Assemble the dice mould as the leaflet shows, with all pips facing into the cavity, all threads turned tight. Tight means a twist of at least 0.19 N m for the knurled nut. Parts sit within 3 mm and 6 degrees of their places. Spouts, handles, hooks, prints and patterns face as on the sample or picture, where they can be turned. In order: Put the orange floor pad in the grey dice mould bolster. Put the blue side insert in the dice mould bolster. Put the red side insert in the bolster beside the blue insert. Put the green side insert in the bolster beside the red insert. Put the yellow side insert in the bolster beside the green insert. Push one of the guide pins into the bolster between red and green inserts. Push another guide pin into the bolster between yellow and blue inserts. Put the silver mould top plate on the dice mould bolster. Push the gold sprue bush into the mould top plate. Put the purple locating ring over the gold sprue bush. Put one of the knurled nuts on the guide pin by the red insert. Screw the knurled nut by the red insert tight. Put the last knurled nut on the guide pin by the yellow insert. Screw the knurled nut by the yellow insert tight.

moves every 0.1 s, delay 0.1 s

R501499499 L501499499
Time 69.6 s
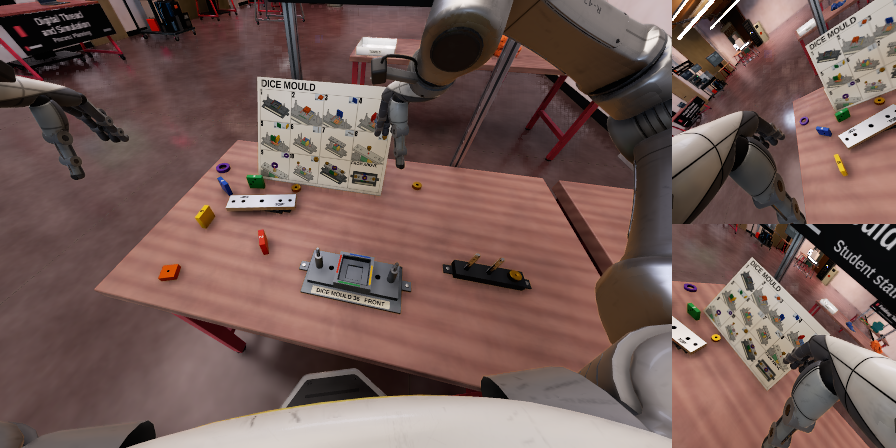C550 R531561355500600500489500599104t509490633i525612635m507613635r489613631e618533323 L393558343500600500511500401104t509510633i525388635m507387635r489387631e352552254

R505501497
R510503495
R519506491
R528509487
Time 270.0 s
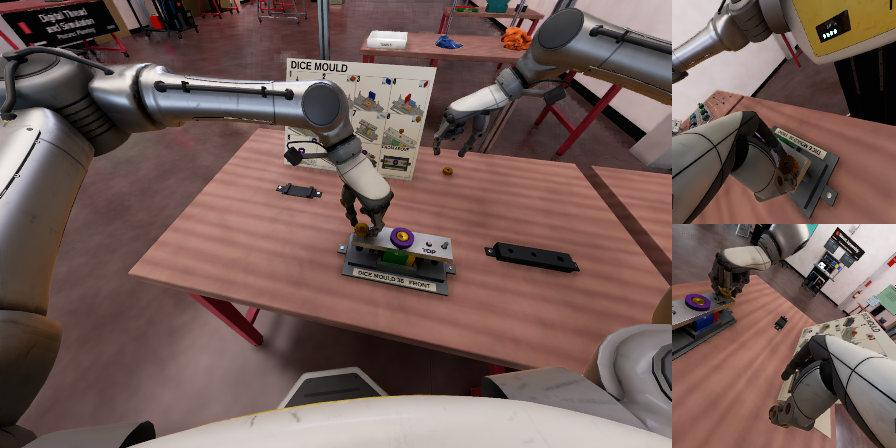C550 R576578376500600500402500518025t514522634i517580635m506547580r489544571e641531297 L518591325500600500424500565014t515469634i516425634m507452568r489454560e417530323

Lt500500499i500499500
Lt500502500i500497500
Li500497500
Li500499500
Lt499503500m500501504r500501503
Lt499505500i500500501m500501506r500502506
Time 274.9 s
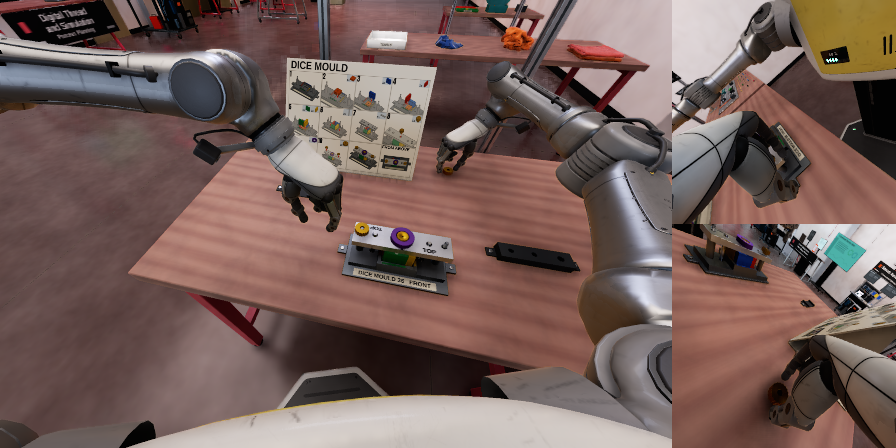C550 R596611403500600500402500482025t514522634i517580635m506547580r489544571e615553325 L495578317500600500407500538023t514476634i516422636m507453580r489456571e389517305

hold
hold
Rt501502500i500498500
Rt501505500i500495500
hold
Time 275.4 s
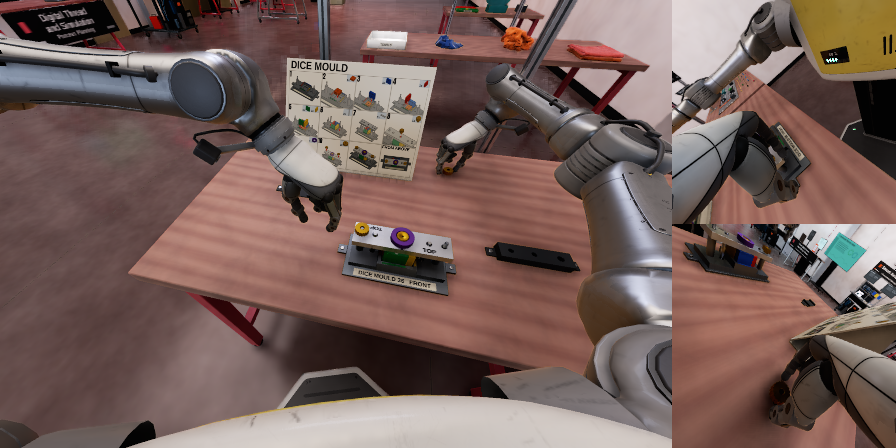C550 R596612403500600500402500482022t514524634i517578636m506547580r489544571e615553325 L495578317500600500407500538023t514476634i516422636m507453580r489456571e389517305

Rt501505500i500495500
Rt501505500i500495500
Rt501505500i500495500
Rt501505500i500495500
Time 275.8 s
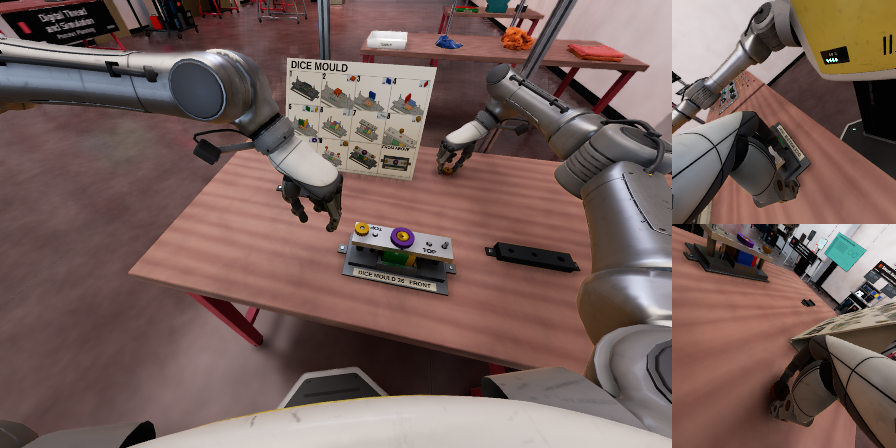C550 R596612403500600500402500482014t515529635i517573636m506547580r489544571e615553325 L495578317500600500407500538023t514476634i516422636m507453580r489456571e389517305

Rt500502499i499498499
Rt500506498i500494498m500500498r500500499
Rt501511497i501490497m500500496r500500497
Rt501511498
Rt500510498m500500497r500500497
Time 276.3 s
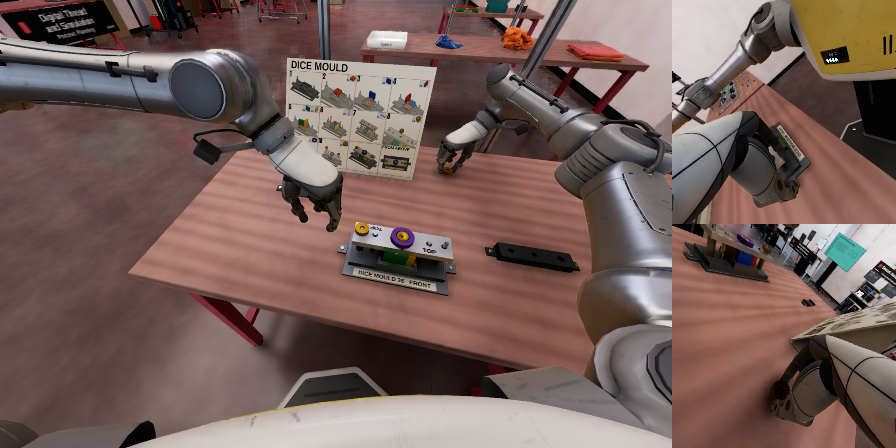C550 R596612403500600500402500482013t515530634i516572635m507547578r489544569e615553325 L495578317500600500407500538023t514476634i516422636m507453580r489456571e389517305

Rt500510498i501490498m500500497r500500497
Rt500510498m500500497r500500497
Rt500510498m500500497r500501497
Rt500510497m500500497r500501497
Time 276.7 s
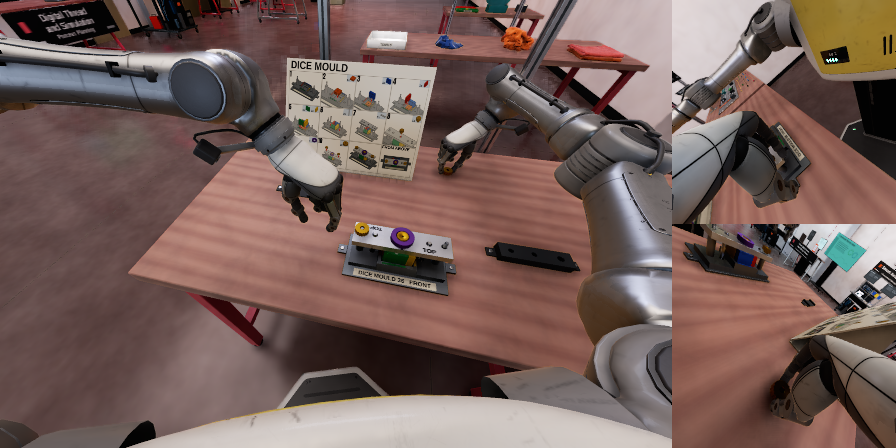C550 R596612403500600500402500482013t515530634i516571635m507547574r489544565e615553325 L495578317500600500407500538023t514476634i516422636m507453580r489456571e389517305

Rt500510497m500500497r500501497
Rt500510497m500500497r500501497
Rt500510497m500500497
Rt500510498m500501498r500501499
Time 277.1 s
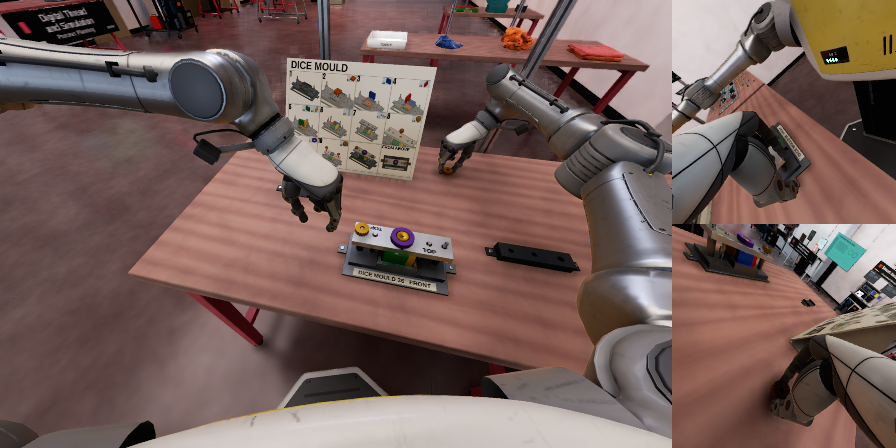C550 R596612403500600500402500482013t515530634i516572635m507547570r489546561e615553325 L495578317500600500407500538023t514476634i516422636m507453580r489456571e389517305

Rt500509498m500501498r500501499
Rt500509498m500501499
Rt500510497
R498495498t500510497
